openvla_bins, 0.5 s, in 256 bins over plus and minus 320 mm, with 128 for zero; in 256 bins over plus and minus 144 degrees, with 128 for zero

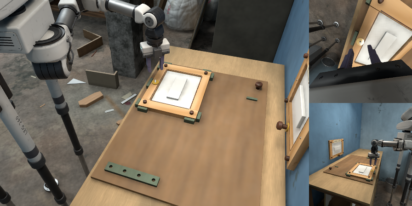R 4 -151 1110, 2 73 68, 96 -21 20, 42. Base. Camera 1594, -2 -74 -68

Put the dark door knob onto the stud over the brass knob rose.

128 128 128 128 128 128 98 130 135 128
